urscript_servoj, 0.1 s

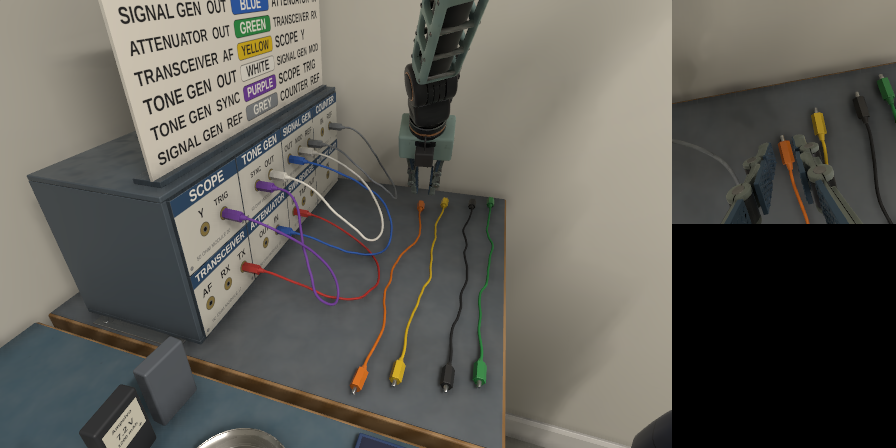R joints -22 61 -49 101 45 20 23, 574 -247 66, 20 -46 -86, -92 -40 0, 23. Torso joints 444. Camera 235 477 440, 54 -67 -51, -79 -62 -3
servoj([-0.3789, 1.0666, -0.8541, 1.7542, 0.7931, 0.3471, 0.3989])
rq_move(213)
set_torso([0.444])

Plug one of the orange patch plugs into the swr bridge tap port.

servoj([-0.3747, 1.0658, -0.8493, 1.7532, 0.7935, 0.3434, 0.3951])
